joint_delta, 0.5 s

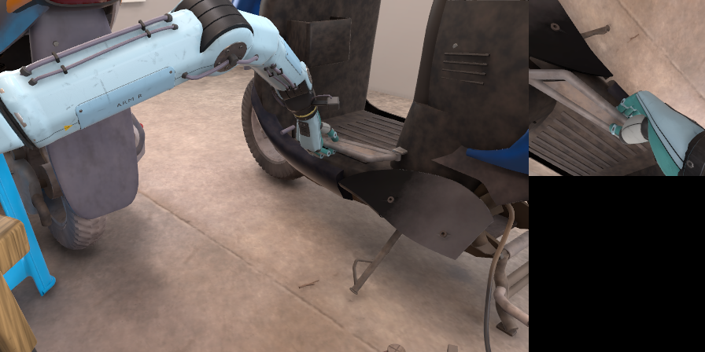R joints 51 70 41 61 114 -37 41, 1051 -555 334, 74 -56 -37, -30 22 -93, 7, tips 15 43 123, 21 65 125, 4 65 125, -13 70 122, -27 62 109. Torso joints 82. Camera -88 -545 744, 90 14 -41, 15 -99 -1

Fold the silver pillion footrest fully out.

R539402446702441587636493t503520491i499488497m501492497r500497499l500500500
